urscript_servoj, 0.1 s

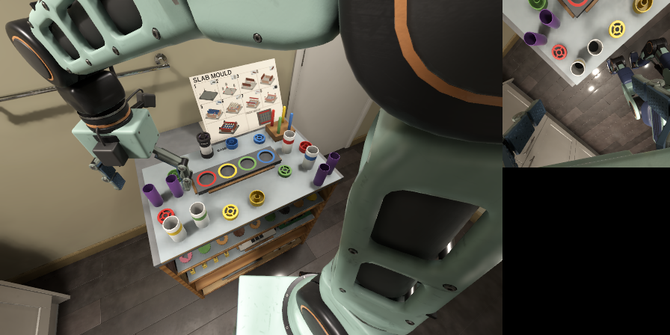R joints -33 8 28 104 -4 70 62, 248 355 312, 0 0 -100, 0 -100 0, 138. Torso joints 394. Base. Camera -3 137 686, 64 1 -77, 2 -100 0
servoj([-0.5723, 0.1319, 0.4916, 1.8106, -0.0685, 1.2158, 1.0838])
rq_move(0)
set_torso([0.394])
set_base([0.000, 0.000, 0.0000])

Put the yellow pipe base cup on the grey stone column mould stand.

servoj([-0.5709, 0.1338, 0.4908, 1.8094, -0.0670, 1.2151, 1.0813])
set_base([0.008, -0.032, 0.0973])
